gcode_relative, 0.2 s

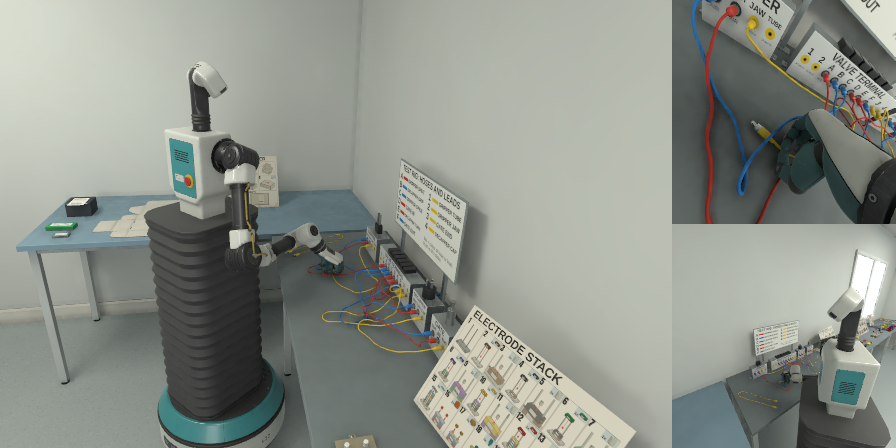R 301 -383 -3, 4 3 -100, 62 -78 0, 0, tips 18 37 106, 20 49 107, 7 44 66, -10 40 58, -21 39 53. Base. Camera -957 -1332 846, 74 56 -37, 61 -79 4

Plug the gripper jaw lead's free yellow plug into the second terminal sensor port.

G91 G1 X-7.3 Y-10.8 Z1.2
M100 (index) 0.3 -1.0 -0.5
M100 (middle) 0.0 0.0 -1.4
M100 (ring) 0.1 0.5 -1.0
